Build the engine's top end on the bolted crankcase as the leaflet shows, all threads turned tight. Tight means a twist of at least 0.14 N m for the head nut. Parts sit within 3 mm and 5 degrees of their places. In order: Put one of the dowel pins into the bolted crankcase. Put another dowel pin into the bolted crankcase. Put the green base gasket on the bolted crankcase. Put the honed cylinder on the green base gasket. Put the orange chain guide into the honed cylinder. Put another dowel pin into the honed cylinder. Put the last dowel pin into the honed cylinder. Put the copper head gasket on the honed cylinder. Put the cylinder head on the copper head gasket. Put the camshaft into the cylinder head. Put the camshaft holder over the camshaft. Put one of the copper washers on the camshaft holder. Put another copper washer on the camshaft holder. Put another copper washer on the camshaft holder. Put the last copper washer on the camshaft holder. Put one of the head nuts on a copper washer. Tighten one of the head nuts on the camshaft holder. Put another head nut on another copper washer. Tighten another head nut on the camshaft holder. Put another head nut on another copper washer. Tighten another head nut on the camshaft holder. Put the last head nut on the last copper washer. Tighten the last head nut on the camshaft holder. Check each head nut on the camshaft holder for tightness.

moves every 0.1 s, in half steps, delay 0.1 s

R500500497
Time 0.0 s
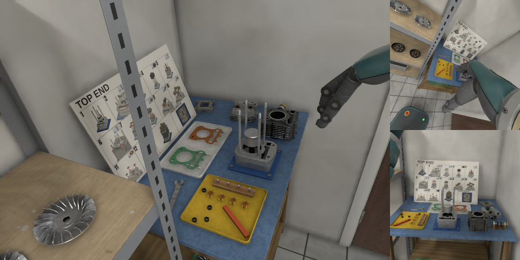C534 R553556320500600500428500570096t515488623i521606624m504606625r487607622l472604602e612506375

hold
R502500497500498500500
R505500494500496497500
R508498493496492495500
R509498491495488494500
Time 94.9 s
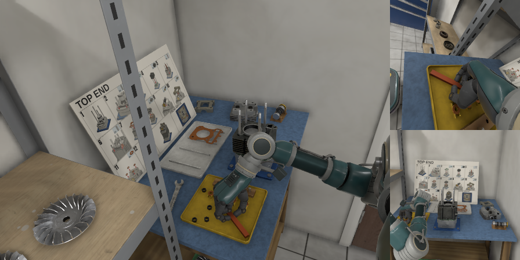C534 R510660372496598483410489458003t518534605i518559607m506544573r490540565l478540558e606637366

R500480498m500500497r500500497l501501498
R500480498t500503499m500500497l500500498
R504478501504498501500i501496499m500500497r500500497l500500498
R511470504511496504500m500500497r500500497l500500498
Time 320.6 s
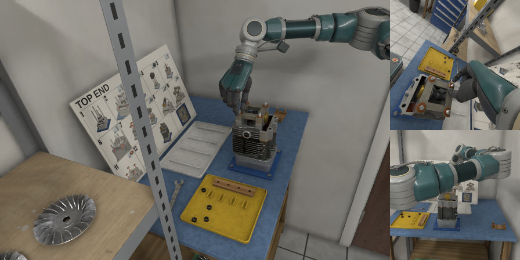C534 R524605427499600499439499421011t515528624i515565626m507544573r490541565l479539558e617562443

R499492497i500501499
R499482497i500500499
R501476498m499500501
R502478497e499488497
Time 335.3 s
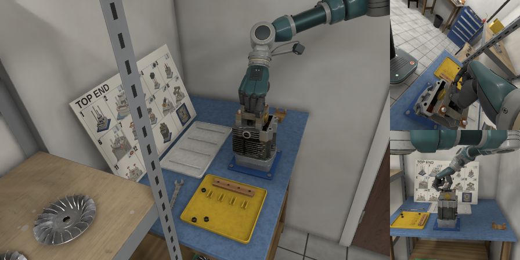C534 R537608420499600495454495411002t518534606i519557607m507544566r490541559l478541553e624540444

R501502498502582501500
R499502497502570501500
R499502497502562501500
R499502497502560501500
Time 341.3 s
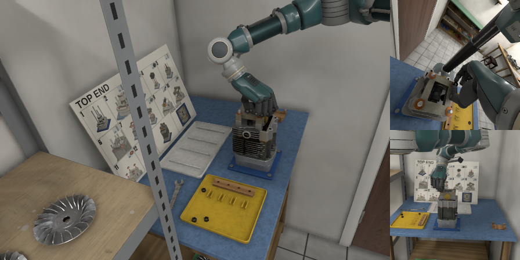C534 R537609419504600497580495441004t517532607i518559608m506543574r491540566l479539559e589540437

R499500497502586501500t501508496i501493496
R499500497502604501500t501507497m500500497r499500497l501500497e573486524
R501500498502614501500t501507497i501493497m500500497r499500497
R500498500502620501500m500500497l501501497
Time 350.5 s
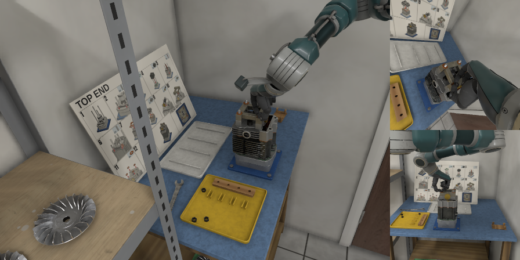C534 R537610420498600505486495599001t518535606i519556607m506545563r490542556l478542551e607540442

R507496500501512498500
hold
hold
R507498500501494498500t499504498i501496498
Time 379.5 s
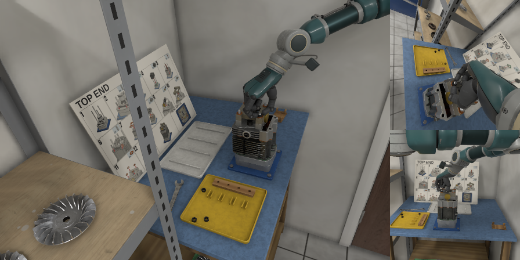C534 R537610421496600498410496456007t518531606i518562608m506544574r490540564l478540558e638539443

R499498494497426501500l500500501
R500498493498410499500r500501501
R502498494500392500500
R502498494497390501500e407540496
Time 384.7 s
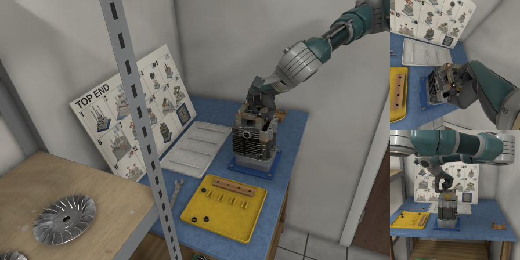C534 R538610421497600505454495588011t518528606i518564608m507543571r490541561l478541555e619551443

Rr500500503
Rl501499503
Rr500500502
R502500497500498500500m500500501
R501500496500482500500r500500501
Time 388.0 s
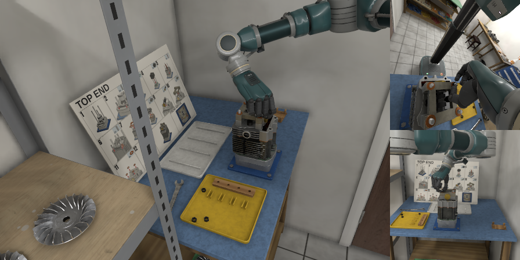C534 R537610420503600496553495416004t518533607i518561608m507543574r490540566l479539559e598547440

R502500497500576500500t500497499i500495500e562496515
R502500497502578501500t501501498i500497498
R499498497502578501500t502511494i502490493m500500498r500500498l500500498
R498500499500580500500t502519490i503484488m500500497r500500497
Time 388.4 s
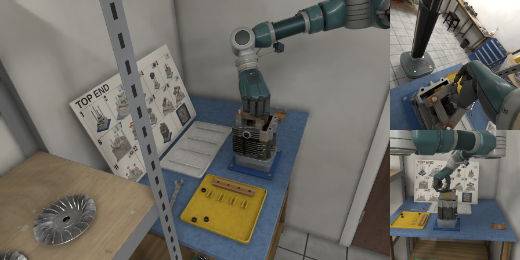C534 R537610419500600495507495400004t517532606i518558609m507543574r490540566l479539559e611546443

R498500499500580500500t503521488i504482487m500500497l501500497
R500500500502578501500t503522487i503480487m500500497r500500497e574488501
R500500500502578501500m500500497r500500497l501501498
R500500500502578501500i503481487m500500497l500500498
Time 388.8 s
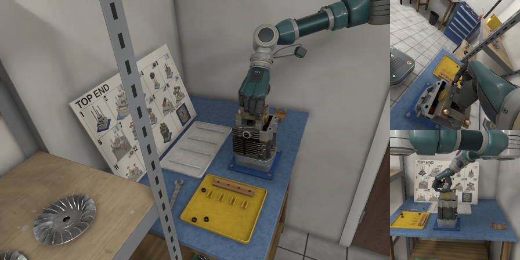C534 R537610420498600496451495413001t515534606i519558607m507543571r490540563l479539556e626545444

R502500501501576503500t506521487m500500497r500500497l500500498
R501500503502572501500
R501500503502570501500t507521487m500500497r500500497l500501498
R501500503502566501500
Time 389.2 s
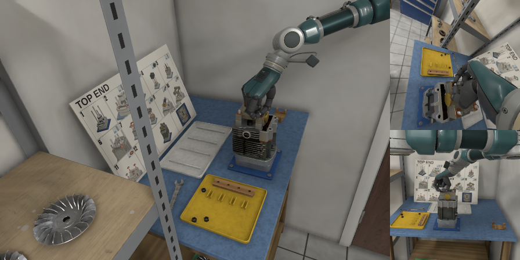C534 R537609420496600498413495452001t513534606i519557608m507543567r491540560l479539554e638543443

R501502503500564500500t508521486m500500497r499501498l500501498
R501502503501566498500
R501502503503568499500
R501500506503572499500t510521486m500501499r500501499l500501499e490518501
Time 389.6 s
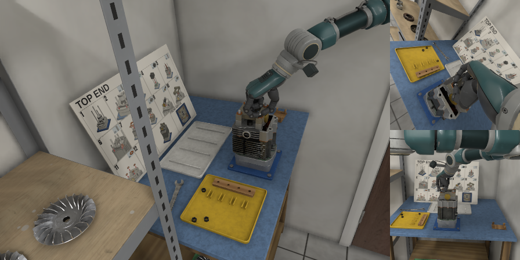C534 R537609420495600499400495496001t511534607i520558608m507543564r490541557l479541552e641543442

R502500508502576501500
R501500510502580501500
R502500511503578499500t507520487m500501499r500502499
R504498512503554499500
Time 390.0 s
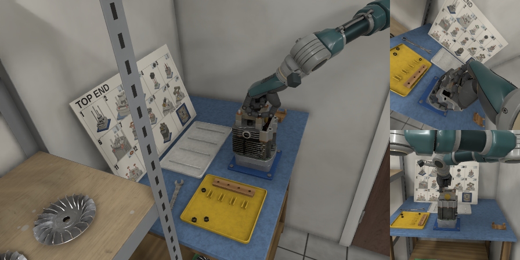C534 R537610419495600501409495541000t516535606i520556608m507544563r490542556l478541551e635547443

Rt505520487
hold
hold
Rt506519489i502488490m500500501r500500501
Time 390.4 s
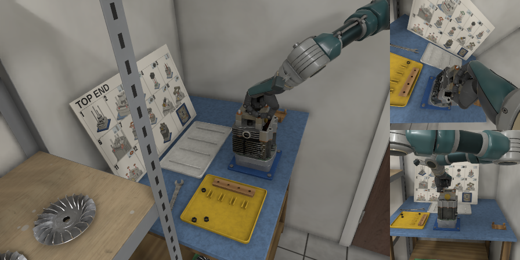C534 R536610419495600502425495566000t514535606i520552606m507545562r490543556l478542551e630549443

Rt505511495i501496496m500499505r500498504l500499501
Rt502499499i498511504m500499509r500496505l501498506
Rt501494501i498516506m500501508r500498508l501498505
R502500511t501493501i497517506m500500506r500499506
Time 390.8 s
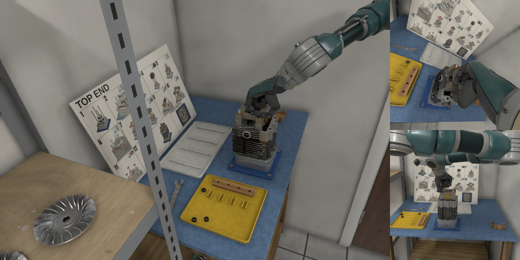C534 R537609419495600503425495566000t517536606i521549602m507544567r490541559l478540553e630549443

Rt501494501i497515505m500499504l500500502
Rt500497500i498504501r500500502
R502498494501500498500t500500499i500499500l500500502
Rl500500502
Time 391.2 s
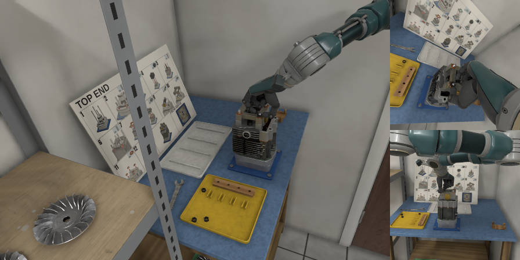C534 R538610422495600503426495567012t518529607i517567609m507543574r490540565l479539557e631549443

Rt500502500
Ri500499499l500500501
hold
hold
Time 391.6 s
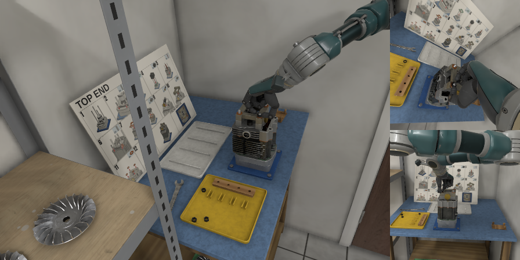C534 R538610421496600503426495567009t518530606i518564608m507543574r490540566l478539559e630549443

R499486497
R499472497
R499470497
R502478497
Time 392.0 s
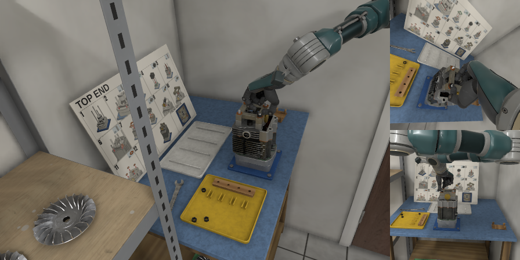C534 R537606421496600504426495567008t518530606i518564607m507543574r490540566l478539559e630548443

R502486497
hold
R499496497
hold
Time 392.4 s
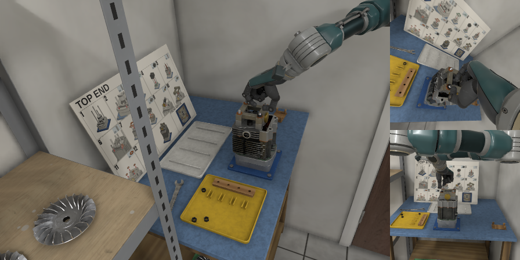C534 R538604421496600503426495567008t518530606i518564607m507543574r490540566l478539559e631547443

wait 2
R501500496
R498500492e493492500 B500497500
R496500485e487492501 B500494500
R493498481e487502501 B500490500
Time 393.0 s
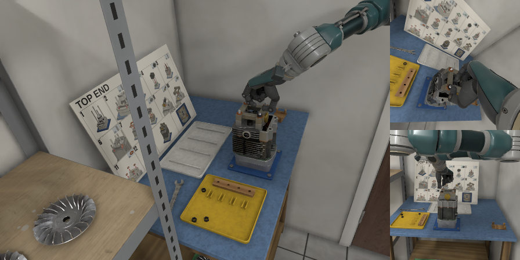C534 R537604421496600504426495567008t518530606i518564607m507543574r490540566l478539559e630547444

R493498478e483506501 B500488500
R489498473 B500486500
R488500471 B500486500
R488500471 B500486500
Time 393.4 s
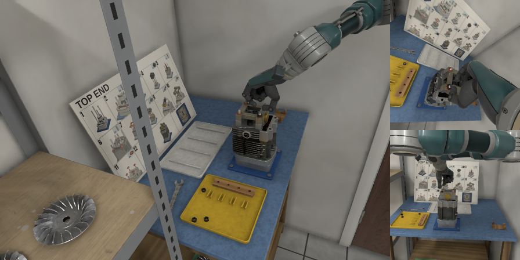C534 R538604421496600503426495567008t518530606i518564607m507543574r490540566l478539559e628547448

R490498472 B501486500
R491498474 B501487500
R492500480 B500490500
R494500484 B500493500
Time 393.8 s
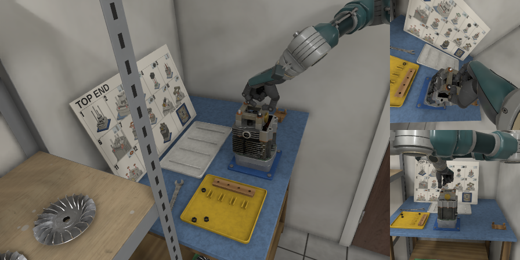C534 R537604422496600503426495567008t518530606i518564607m507543574r490540566l478539559e624549454

R497498486 B500495500
hold
hold
hold
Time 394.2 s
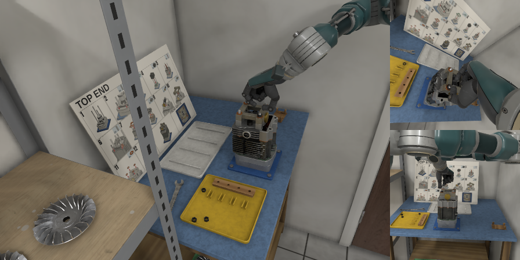C534 R538604421496600504426495567008t518530606i518564607m507543574r490540566l478539559e623549455

R499498494t500499500
R490492486500492500500t500500499i500499500
R474490473500484500500t500503499i500496499m500500498r500500499l501500499
R455512456500474500500t500501500i500499500m499500500r499500500l501500501
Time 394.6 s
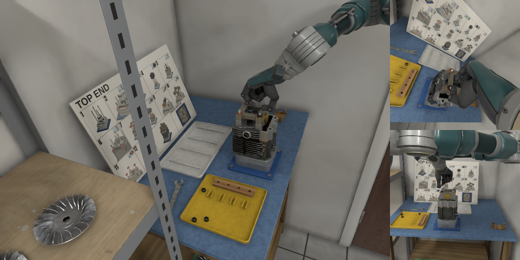C534 R536603420496600503423495564008t518530606i518563607m507543574r490540566l478539559e622549455

R439542440500468500500t500504499i500497499m500500499r500500499l500500499
R437560436500464500500t500499501i500501501m500500501r500500501l500500501
R438566437499464502500e445530482
R442568440499464502500e447530479
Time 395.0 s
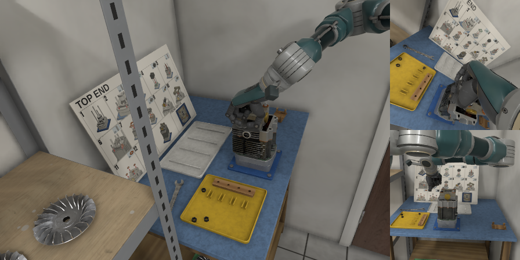C534 R523612408496600502410496544005t518532606i518562607m507543573r490540566l479539559e610554453

R442570440501464503500e446532476
R442574440501462503500
R443574441500462500500
R445574442500464500500
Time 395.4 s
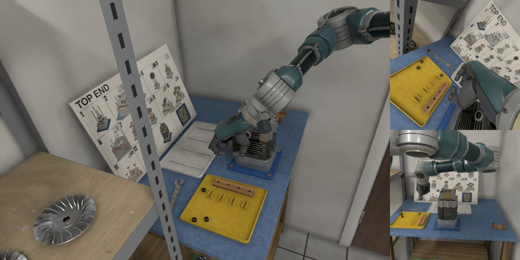C534 R512625397495600501403495522007t518531607i518563608m507543574r490540566l479539560e598561447

R442574442499464502500
R444576443499464502500e445530456
R447572446499464502500e442520454
R456562454499470502500
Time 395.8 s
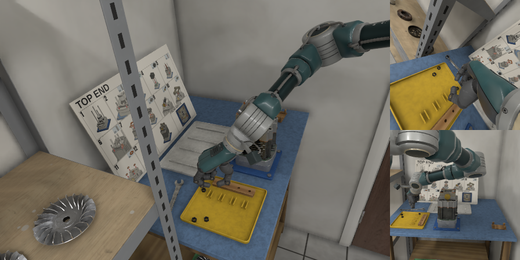C534 R498643384496600500400496492007t518531607i518563608m507543574r490540566l479539560e586568439

R466548465501478503500
R480528479501486503500
R491512489
R498502496500498500500
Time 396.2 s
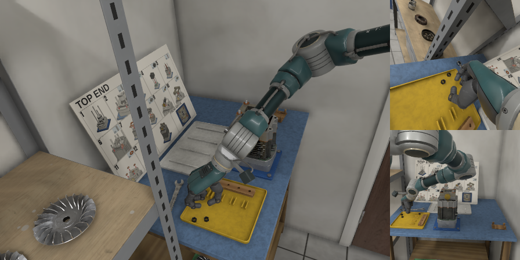C534 R491652377495600499403495478007t518531607i518563608m507543574r490540566l479539560e577571431

hold
hold
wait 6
R503512481
R506524466
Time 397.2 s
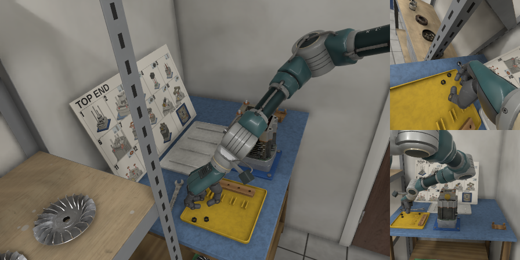C534 R491652377495600499403495477007t518531607i518563608m507543574r490540566l479539560e577571431

R506524466
R504514476
R503510488
R502510494
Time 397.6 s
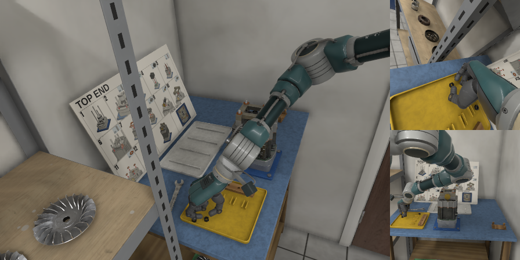C534 R492656371495600499403495477007t518531607i518563608m507543574r490540566l479539560e576576427

R499512497
R502514497
R502510497
R502504497500502500500
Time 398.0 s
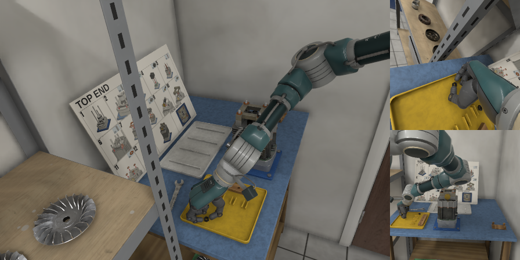C534 R492659371495600499403495477007t518531607i518562608m507543574r490540566l479539560e576577426

hold
hold
Rt500503500i500497500
Rt500505500i501495500
hold
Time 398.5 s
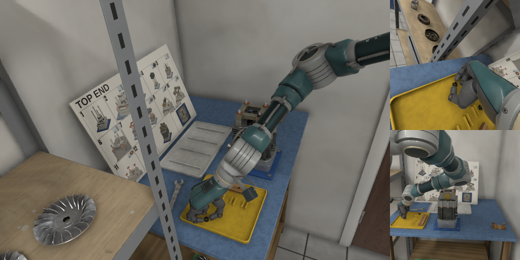C534 R492659371495600499403494478006t518531607i518562608m507543574r490540566l479539560e576578426

Rt500503500i501495500
R502502497t500500499i500499499r500500499
Rt500501498i500498498m500500498r500500497l500500498
Rm500500497
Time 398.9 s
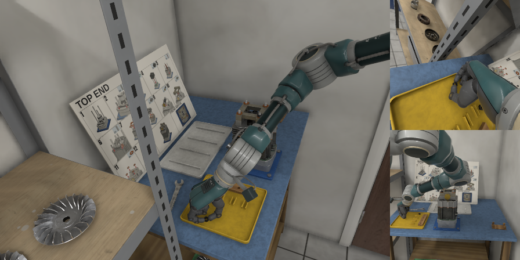C534 R492659371495600499403495478002t518534607i519558608m507543574r490540566l479539560e576578426

R502492497t500503498i500497499m500500497r500500497l501500497
R501484498t500502499i500498500m500500497r500500497
R500480500m500500497l500501498
R503478499500498500500r500501498l500501498e494480508
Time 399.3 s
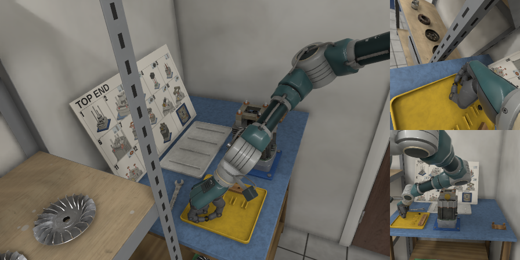C534 R492659371495600499403495478002t518534606i518558607m507543571r490540563l479539557e576577426

R506470506500484500500m500501499
R511460517500472500500
R513460523500468500500
R514466522500470500500
